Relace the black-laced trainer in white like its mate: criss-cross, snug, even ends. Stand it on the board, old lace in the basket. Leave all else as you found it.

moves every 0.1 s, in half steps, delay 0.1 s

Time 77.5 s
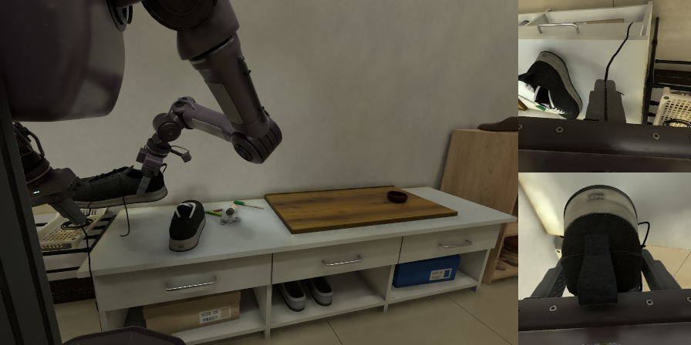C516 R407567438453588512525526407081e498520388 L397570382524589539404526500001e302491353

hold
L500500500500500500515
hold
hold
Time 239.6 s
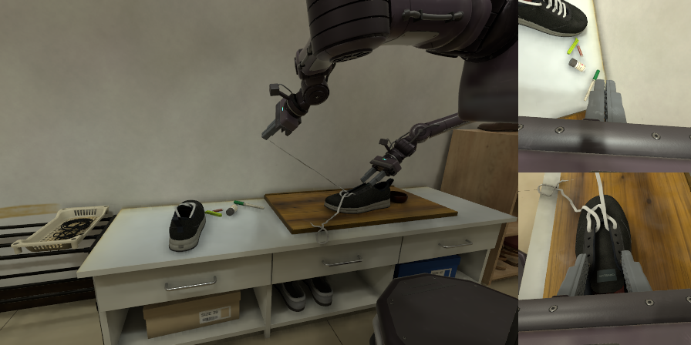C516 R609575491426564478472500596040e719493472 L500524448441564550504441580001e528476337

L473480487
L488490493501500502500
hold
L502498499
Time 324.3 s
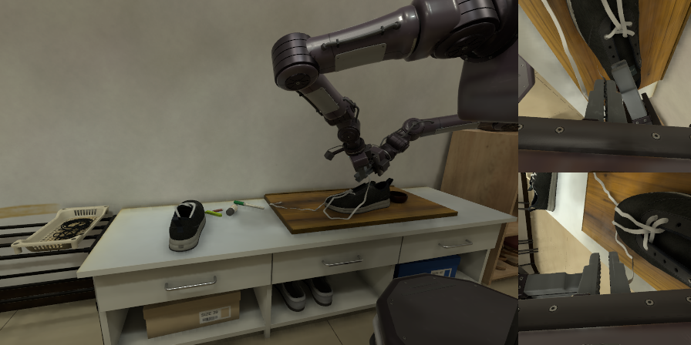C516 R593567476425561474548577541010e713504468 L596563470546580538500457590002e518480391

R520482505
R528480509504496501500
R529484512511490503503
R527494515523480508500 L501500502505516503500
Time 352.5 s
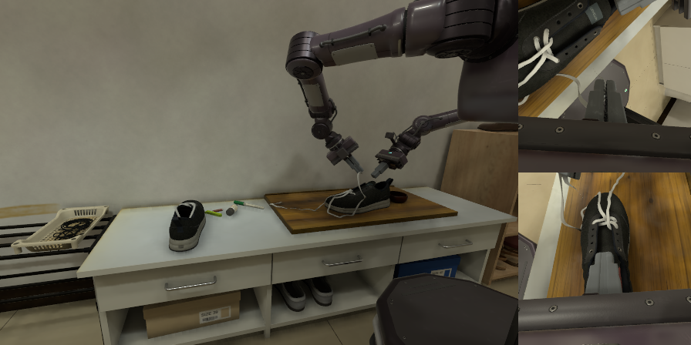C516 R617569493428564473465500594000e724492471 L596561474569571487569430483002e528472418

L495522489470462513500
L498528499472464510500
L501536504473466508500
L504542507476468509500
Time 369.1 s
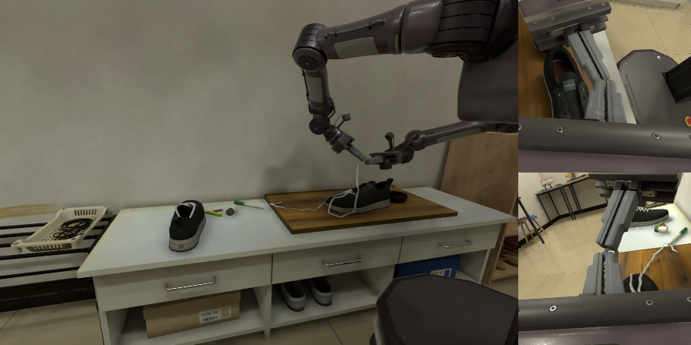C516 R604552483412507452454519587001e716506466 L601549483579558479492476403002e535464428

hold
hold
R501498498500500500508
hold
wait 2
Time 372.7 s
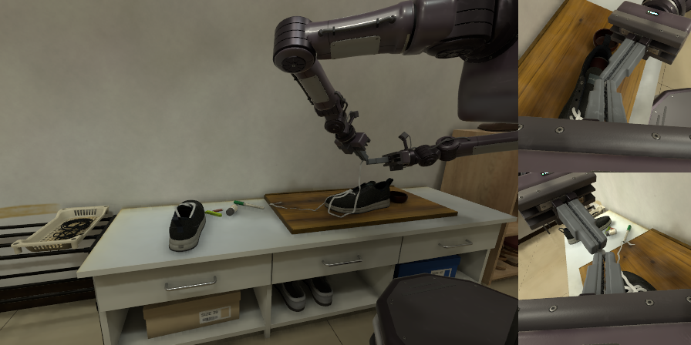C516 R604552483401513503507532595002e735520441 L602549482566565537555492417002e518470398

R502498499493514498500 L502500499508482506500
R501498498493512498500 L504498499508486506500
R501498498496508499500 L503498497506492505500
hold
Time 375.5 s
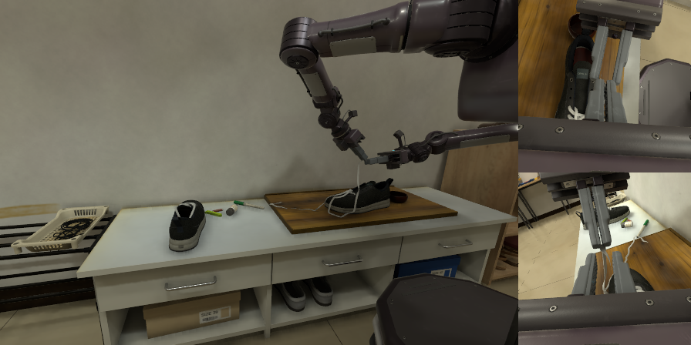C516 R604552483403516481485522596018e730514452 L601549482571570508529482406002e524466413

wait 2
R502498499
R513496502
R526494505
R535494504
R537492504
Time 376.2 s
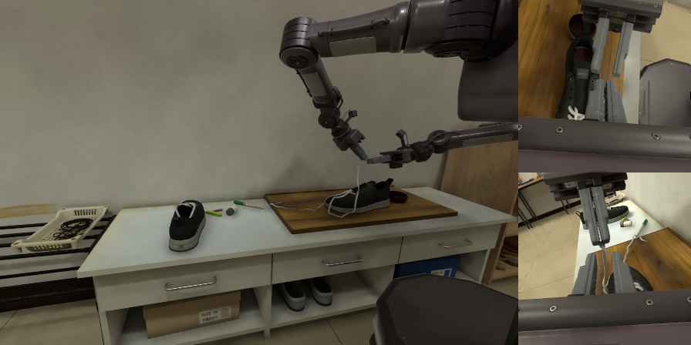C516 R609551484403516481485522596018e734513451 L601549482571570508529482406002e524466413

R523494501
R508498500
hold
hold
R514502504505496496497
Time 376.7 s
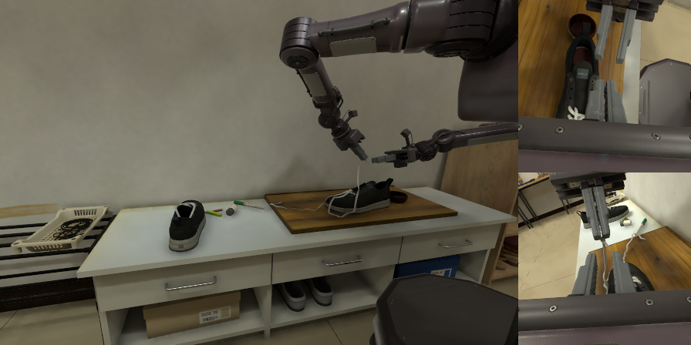C516 R612551484403516481485522596018e736512451 L601549482571570508529482406002e524466413

R526510509509494489500 L499502498500496500500
R521528515517488478500 L497514488493478496500
R509544518524482468500 L494526479484460494500
R502548522527480463500 L490532474479452494500
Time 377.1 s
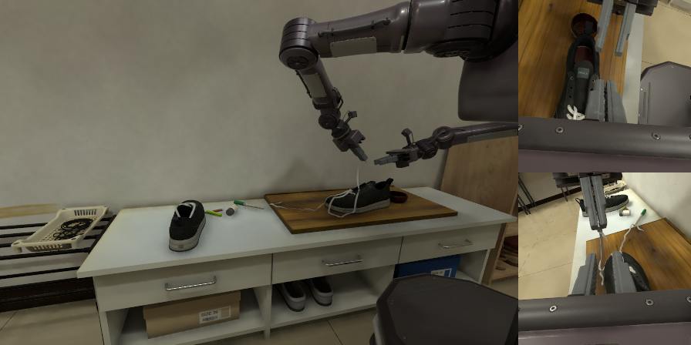C516 R616555487407529477480515597018e734506457 L601551481571570513539477411002e522469408

R504550522527480463500 L491532476479450492500
R506550521529480462500 L493534475479448492500e488518460
R508546521527482465500 L493534475479448494500
R506526513517488478500 L491532476479450494500
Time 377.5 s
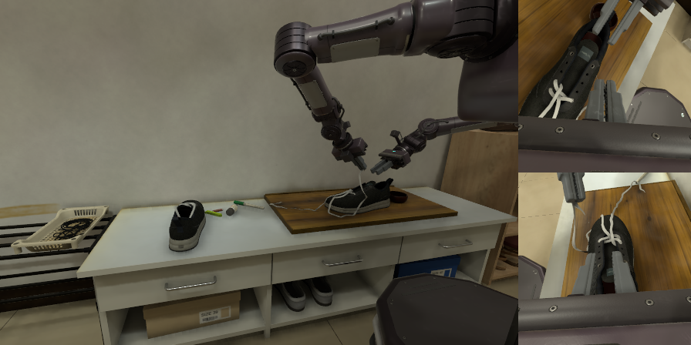C516 R616567492423558473468502595016e725499467 L599559476566569529567461437002e519473398

R501508504504496493496 L490534480481452493500
R502500499 L494536487481456493500
R501498498500500500497 L499540496484462494500
L502542506486466496500
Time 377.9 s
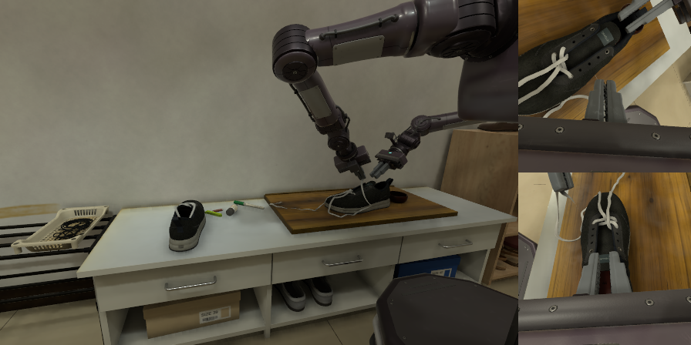C516 R617569493429564473465500594007e723498468 L597567472558571540581450471002e518477394

R500498500501500502497 L503542512488470495500
L504524507493482498500
R501498498500502500500 L502508501
L500498500
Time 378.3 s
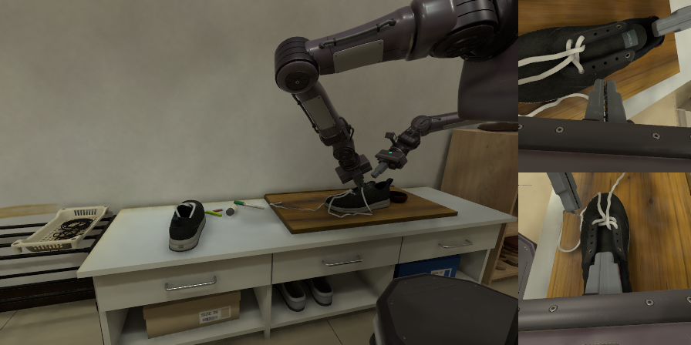C516 R617569493428564473465500594000e723498468 L598574474552573545584446489002e520481396

R501498498500500500500
hold
hold
hold
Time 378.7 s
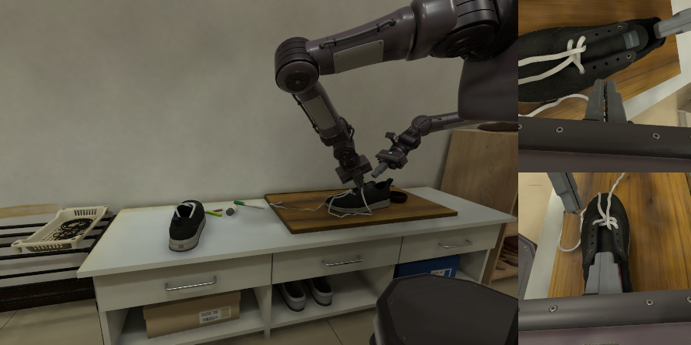C516 R617569493428564473465500594000e723498468 L597574474552573545584447489002e520481396

L500498500
hold
hold
hold
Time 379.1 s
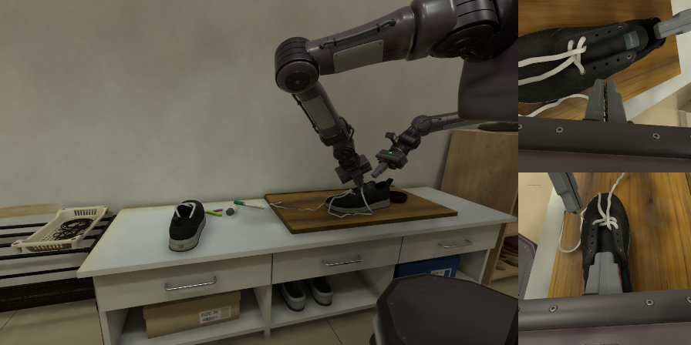C516 R617569493428564473465500594000e723498468 L597574474552573545584447489002e520481396

hold
hold
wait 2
L503500503
L504502507
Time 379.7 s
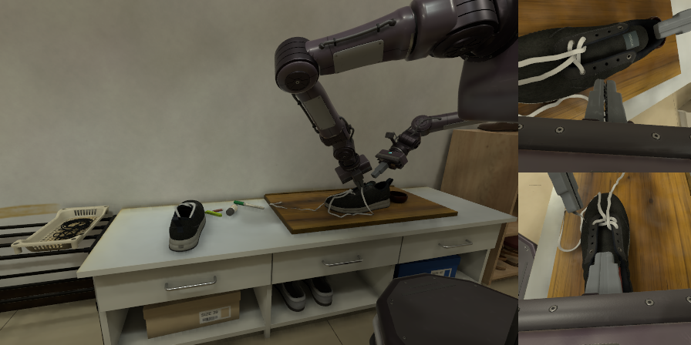C516 R617569493428564473465500594000e723498468 L597574475552573545584447489002e520481396

L504502505
L502500501
L501504504
L502508506
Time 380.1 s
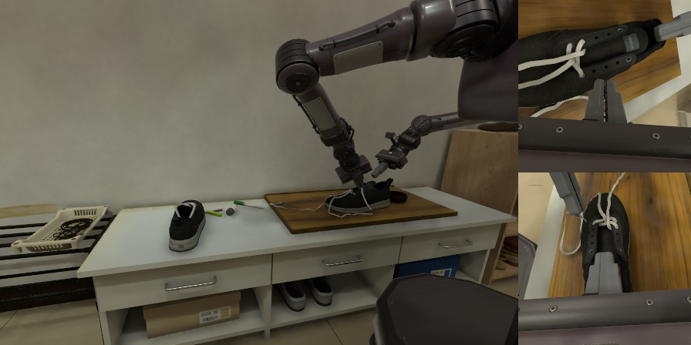C516 R617569493428564473465500594000e723498468 L598575476552573545584447489002e520482398

L504508507
L506508505
L503504503
hold
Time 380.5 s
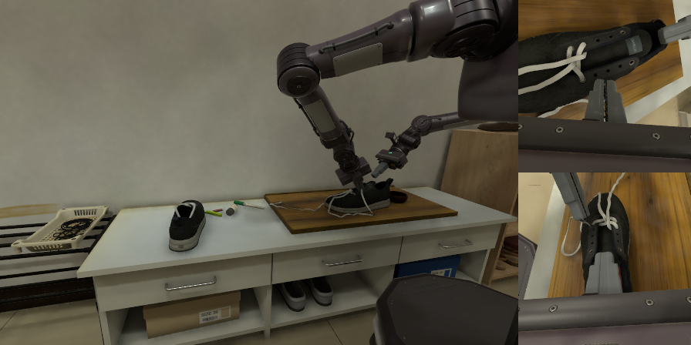C516 R617569493428564473465500594000e723498468 L599577477552573545584447489002e521483399

hold
hold
R499502498501500498500
R493510496508500479500
R486518494513500461500
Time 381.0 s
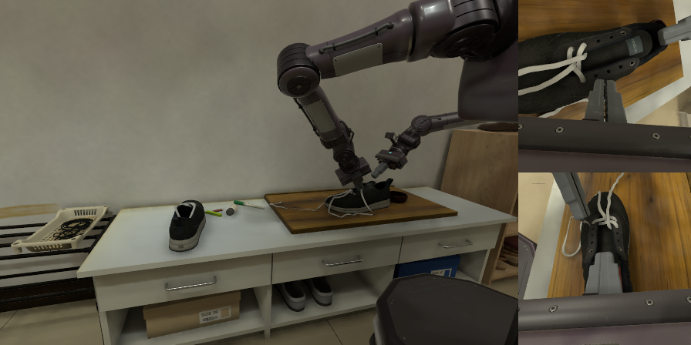C516 R616570493433570475465500594000e721498469 L599577477552573545584447489002e521483399

R483520492518500453500
R488522493518500455500
R495526497512500469500
R502534499506500486500
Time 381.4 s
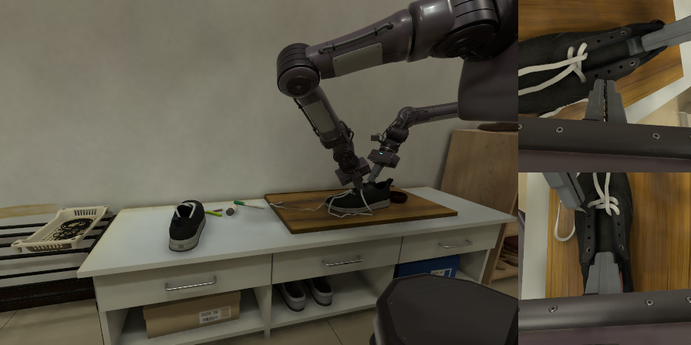C516 R613576492457589484465500594000e709494474 L598577477552573545584447489002e521483399

R506540500
R507540502 L502500499502500501500
R509540502 L504504499512498505500
R509538502 L505506496524496510500e500510494
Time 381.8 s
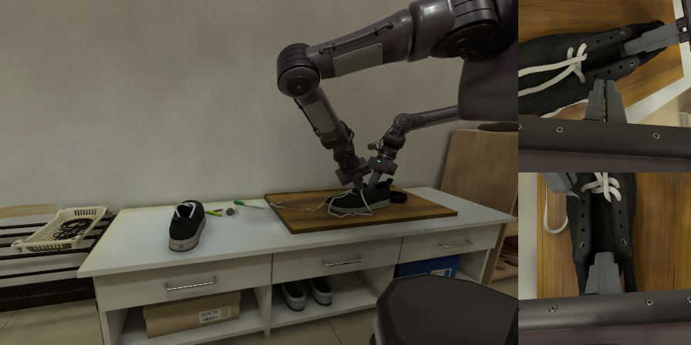C516 R615585492459590484465500594000e706497473 L599577477551572548585448488002e521484399

R506524500 L504506499529494512500
L504506499529496512500
L503506497527502513500
L502506499527510513500
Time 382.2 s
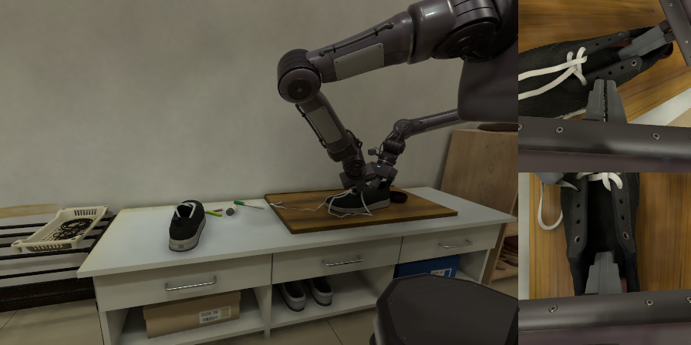C516 R615588492459590485465500594000e706498472 L599579477543565563589460479002e522487397

L501506502526514511500
L499506504524516510500
L499506504512522513500
L498504507500524515500
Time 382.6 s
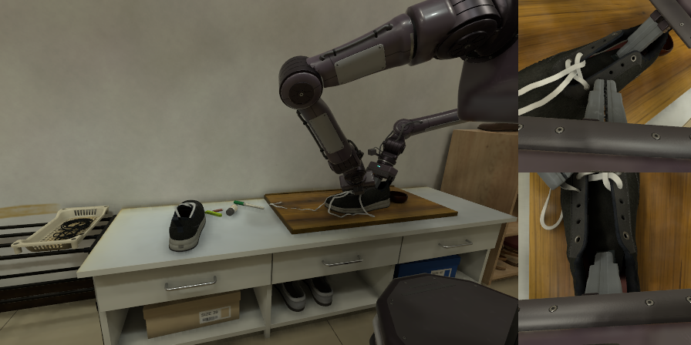C516 R615588492459590485465500594000e706498472 L599581478547558567588473462002e522489397

L498502507491520513500
L498504507487512512500
L498502507489496512500
L501500504493480510500
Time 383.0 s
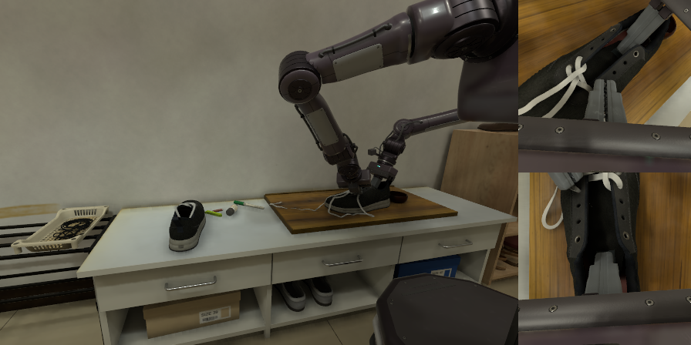C516 R615588492459590485465500594000e706498472 L598582480546567558587478457002e523486401

L502498501496472507500
L504498501496470507500
L502500501496470507500
L502500499496472507500
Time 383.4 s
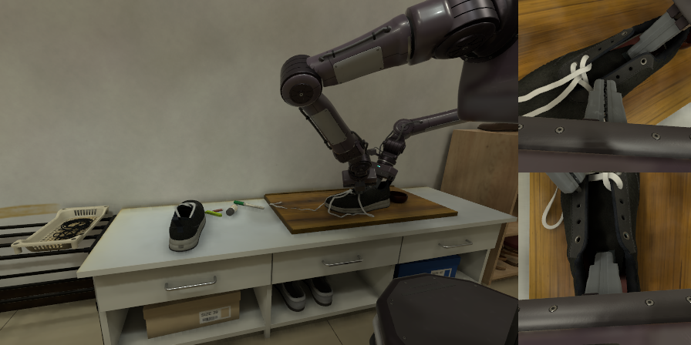C516 R615588492459590485465500594000e706498472 L599582480528572564596482478002e524489402

L502498499499482504500e509506516
hold
hold
hold
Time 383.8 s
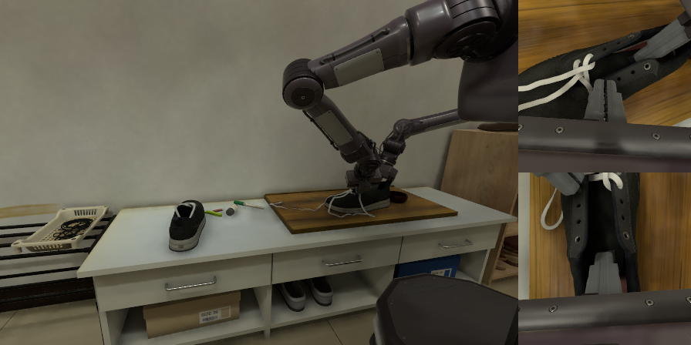C516 R615588492459590485465500594000e706498472 L599582480522572566598484486002e525490404

hold
R502494499498500507500
R502488499494500516500
R502484501492500521500
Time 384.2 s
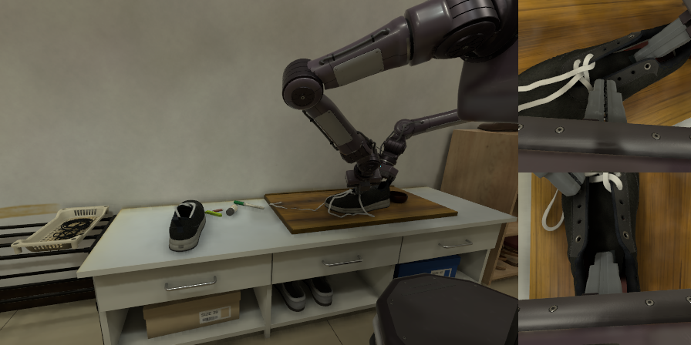C516 R615587492454587483465500594000e709499472 L599582480522572566598484486002e525490404

R502484501493500519500
R502490499497500511500
R499496498499500504500
hold
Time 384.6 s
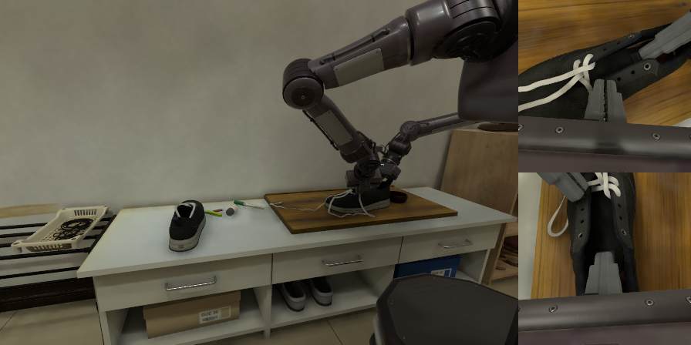C516 R615585493446582480465500594000e712499471 L599582480522572566598484486002e525490404

hold
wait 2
R504500501495514489500
R506502500487528479500
R506502500485532477500
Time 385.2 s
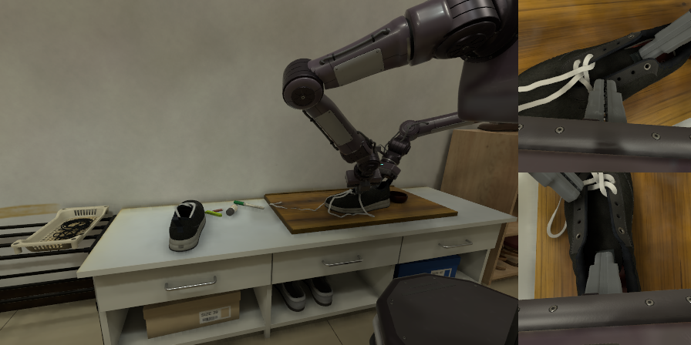C516 R616585493450585481475507597000e711499471 L599582480522572566598484486002e525490404

R509504502486532475500
R507504502486532475500
R504502501488532474500
R504502499490532474500
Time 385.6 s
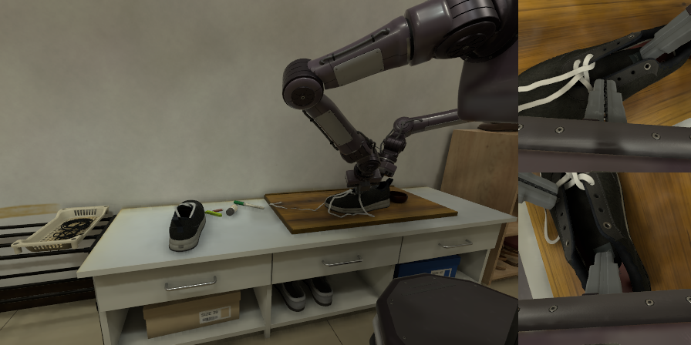C516 R617586493463591483502519598000e705499472 L599582480522572566598484486002e525490404

R504502499490532474500
R502504499490532474500
R501502498491530476500
R501500498496518487500
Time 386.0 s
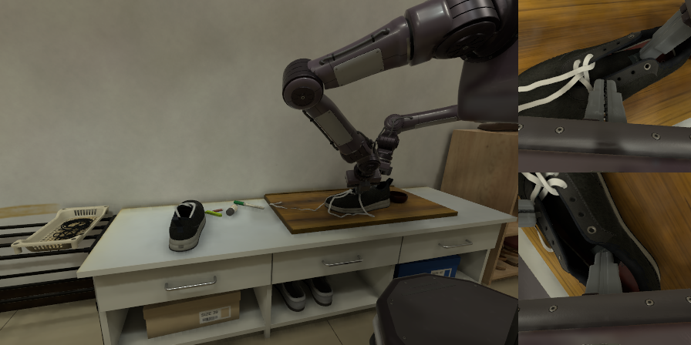C516 R617587493477596483530523592000e695498472 L599582480522572566598484486002e525490404

R501500498499504496500
hold
R502500499500500500500
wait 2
L501496498
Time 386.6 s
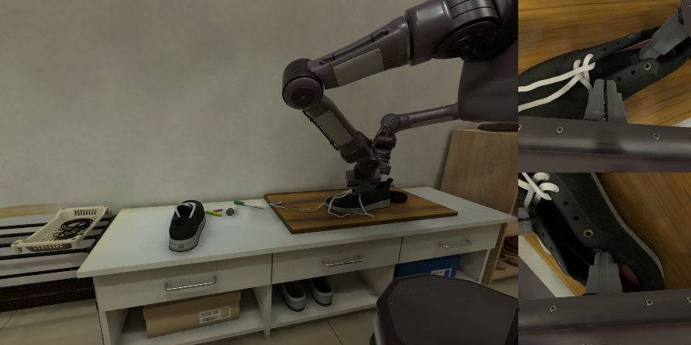C516 R617587493479596483533523592000e694498472 L599582480522572566598484486002e525490404

L501494496
L500494494
L500494494
hold
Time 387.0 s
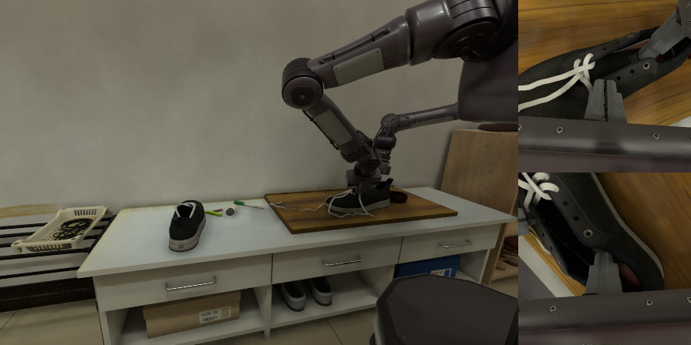C516 R617587493479596483533523592000e694498472 L599581479522572566598484486002e524489403

hold
L502498499
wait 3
R501504498 L499496498495486485500
R501508498 L497494497493472469500
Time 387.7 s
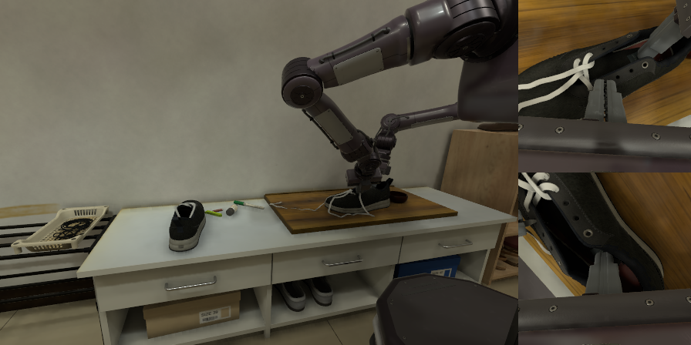C516 R617587493479596483533523592000e694498472 L599580479522572566598482487002e524489402

L497496497491468463500
L497496497491470461500
L497496497491470463500
L499496498489468464500
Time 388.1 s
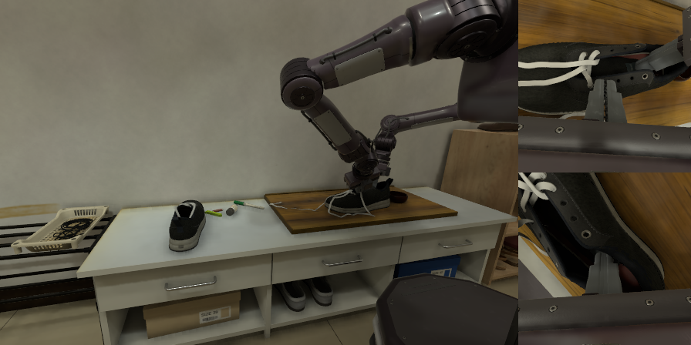C516 R617588493479596483533523592000e694499472 L598580479527570566589455512002e523490397

L502498499487468464500
L500500500487468464500
L501500498489468464500
L501498498489466464500
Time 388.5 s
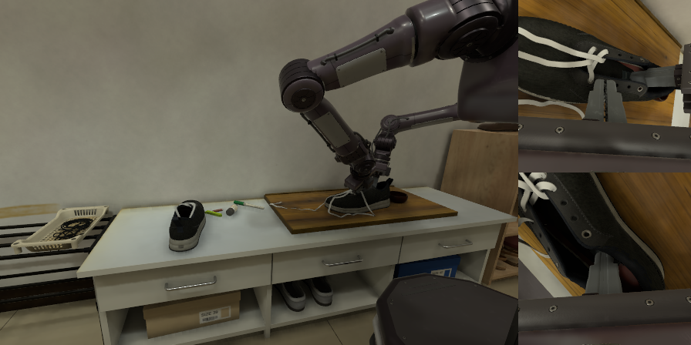C516 R617588493479596483533523592000e694499472 L597580479530568567567435537002e523492394

L502498499490464467500
R500500500 L502498499489462470500
L504498499490462472500
L504498499492462471500e507512502
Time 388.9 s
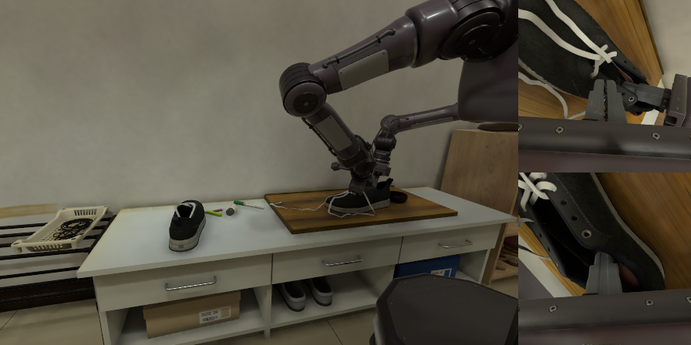C516 R617588493479596483533523592000e694499472 L598579479527567569535426557002e524495392

L503500497492460471500
L504498499490460472500
L504498499489462470500
L504500499491462469500
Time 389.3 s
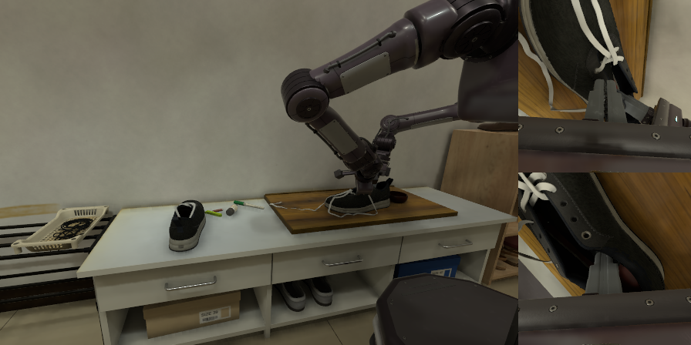C516 R617588493479596483533523592000e694499472 L598579479521566572499427568002e525498392

L504500499492462471500
L503500497491462469500
L503498497490462467500
L504498499490464467500
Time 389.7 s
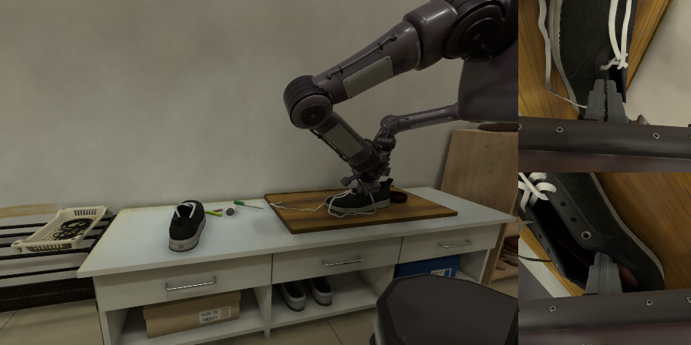C516 R617588493479596483533523592000e694499472 L599580478516567572462437567002e527501390

L504500499490464467500
L501500498490464467500
L504498499490466467500e504506499
L504500499490466467500
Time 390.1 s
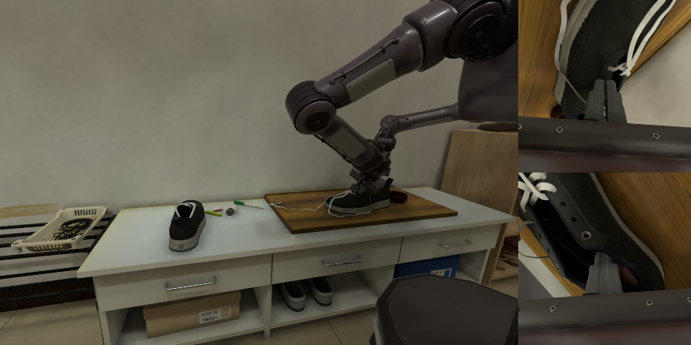C516 R617588493479596483533523592000e694499472 L599580478513569571430455556002e528503389

L504500499490464465500
L504500499492464465500
L504498499492464467500
L501500498491468469500
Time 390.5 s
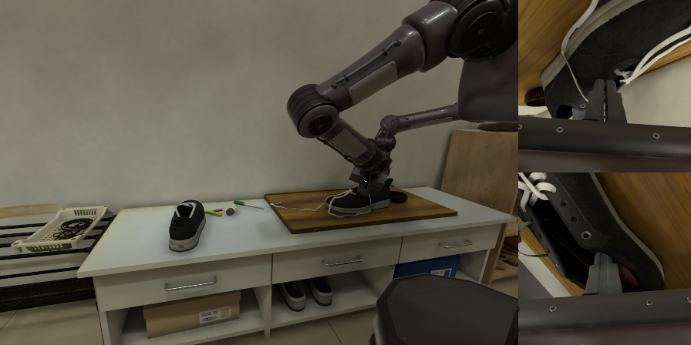C516 R617588493479596483533523592000e694499472 L600580478513571569409481536002e529506387

L501500498494480481500
hold
L502498499
hold
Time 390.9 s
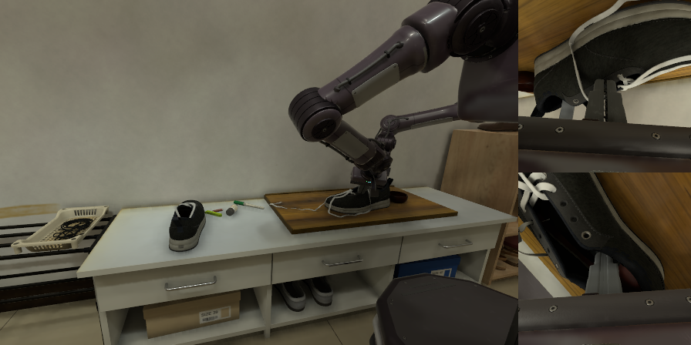C516 R617588493479596483533523592000e694498472 L600580478512572569403493525002e530507386

hold
hold
L502502501495490489500
L503506503490482480500
L503506503492482479500
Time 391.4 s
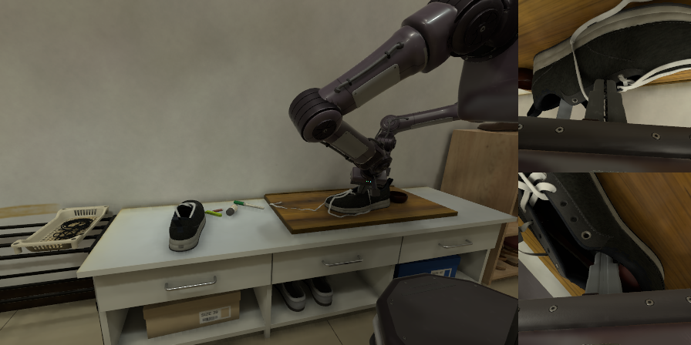C516 R617588493479596483533523592000e694498472 L600581478513573567402501518002e530507386

L503504503495486485500
L501504502498492492500
hold
hold
